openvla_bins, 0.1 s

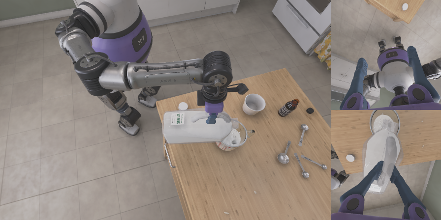R 148 24 636, 12 57 81, -7 82 -56, 8. L 56 -443 606, 1 46 89, -49 77 -40, 100. Camera 814, -1 -47 -88

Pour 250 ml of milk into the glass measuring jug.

126 129 130 129 134 125 1 128 128 128 128 128 128 255
